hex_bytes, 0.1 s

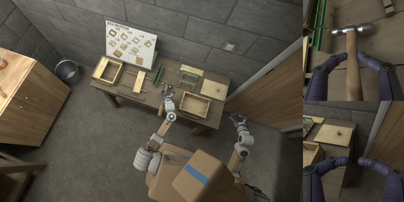R 589 1180 288, 16 58 80, 98 0 -20, 15, tips 0 -16 130, 0 16 131. L 106 1335 514, -6 67 74, 84 43 -33, 15, tips 0 14 145, 0 -18 146. Base. Camera 1385, -1 95 31, 100 1 0

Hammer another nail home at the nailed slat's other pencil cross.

800800800800800800E148008008008008008008107F47EB86F8228B0FEB800800800800800800800800800
